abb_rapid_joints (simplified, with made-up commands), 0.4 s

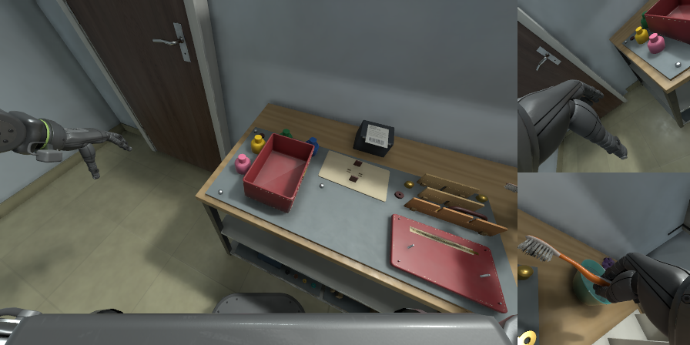R joints 72 105 -95 90 30 -50 87, 328 -756 878, 4 -34 -94, 36 -87 33, 0, tips 13 38 104, 20 41 105, 5 39 104, -8 37 47, -18 35 43. L joints -11 80 23 120 83 -68 7, 441 369 959, 0 0 -100, -94 34 0, 81, tips 13 10 103, 18 -89 104, 3 -90 105, -11 -90 102, -24 -88 86. Torso joints 648. Base. Head 0 52. Camera 127 -1 1311, 62 0 -79, 0 -100 0
T_ROB_R: MoveAbsJ [71.5,105.1,-94.6,90.4,30.4,-50.4,87.1], v10, fine, tool0;
T_ROB_R: g_MoveTo 0.0;
T_ROB_R: Set_thumb [13.3,37.8,103.7];
T_ROB_R: Set_index [20.3,40.8,104.9];
T_ROB_R: Set_middle [5.4,38.7,103.9];
T_ROB_R: Set_ring [-8.1,36.7,46.9];
T_ROB_R: Set_little [-18.2,34.9,42.6];
T_ROB_L: MoveAbsJ [-11.3,80.1,23.2,120.0,82.9,-68.2,6.7], v10, fine, tool0;
T_ROB_L: g_MoveTo 80.6;
T_ROB_L: Set_thumb [12.7,10.4,103.3];
T_ROB_L: Set_index [17.7,-89.1,104.2];
T_ROB_L: Set_middle [3.4,-89.5,105.2];
T_ROB_L: Set_ring [-10.5,-90.1,102.1];
T_ROB_L: Set_little [-23.6,-87.9,85.7];
Set_torso [647.5];
Set_base [0.0,0.0,0.0];
Set_head [-0.1,51.9];

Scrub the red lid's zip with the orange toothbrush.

T_ROB_R: MoveAbsJ [71.7,111.9,-95.7,105.3,29.1,-42.2,83.3], v200, fine, tool0;
T_ROB_R: Set_thumb [14.9,55.4,95.5];
T_ROB_R: Set_index [16.8,31.1,100.3];
T_ROB_R: Set_middle [4.1,31.7,99.9];
T_ROB_R: Set_ring [-9.1,36.6,45.9];
T_ROB_R: Set_little [-17.9,34.9,42.6];
T_ROB_L: MoveAbsJ [-11.2,80.3,23.3,119.9,83.1,-68.3,6.7], v10, fine, tool0;
Set_torso [646.1];
